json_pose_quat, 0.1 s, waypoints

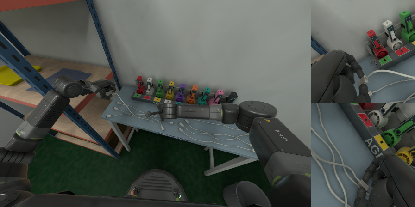R 479 -11 0, 0 -2 -100, 97 23 0, 6, tips 18 32 106, 18 61 107, 7 45 63, -10 43 56, -22 42 51. L 507 275 159, 16 -23 -96, -95 22 -21, 4, tips 16 -33 107, 19 -59 108, 6 -45 62, -10 -43 55, -22 -42 50. Base. Camera 92 6 580, 65 4 -76, 5 -100 0
{"right": {"position": [0.479, -0.011, 0.000], "rotation": [0.008, 0.621, 0.783, -0.008], "gripper": 0.006, "thumb": [0.018, 0.032, 0.106], "index": [0.018, 0.061, 0.107], "middle": [0.007, 0.045, 0.063], "ring": [-0.010, 0.043, 0.056], "little": [-0.022, 0.042, 0.051]}, "left": {"position": [0.507, 0.275, 0.159], "rotation": [0.008, 0.609, -0.781, 0.140], "gripper": 0.004, "thumb": [0.016, -0.033, 0.107], "index": [0.019, -0.059, 0.108], "middle": [0.006, -0.045, 0.062], "ring": [-0.010, -0.043, 0.055], "little": [-0.022, -0.042, 0.050]}, "base": [0.000, 0.000, 0.000]}

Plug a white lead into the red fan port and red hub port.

{"right": {"position": [0.479, -0.010, 0.000], "rotation": [0.005, 0.621, 0.784, -0.007], "gripper": 0.010, "thumb": [0.017, 0.028, 0.107], "index": [0.017, 0.064, 0.107], "middle": [0.007, 0.043, 0.070], "ring": [-0.010, 0.041, 0.063], "little": [-0.021, 0.040, 0.057]}, "left": {"position": [0.507, 0.274, 0.158], "gripper": 0.001, "thumb": [0.017, -0.043, 0.102], "index": [0.020, -0.050, 0.104], "middle": [0.006, -0.044, 0.063], "little": [-0.021, -0.040, 0.052]}, "base": [0.000, 0.000, 0.001]}
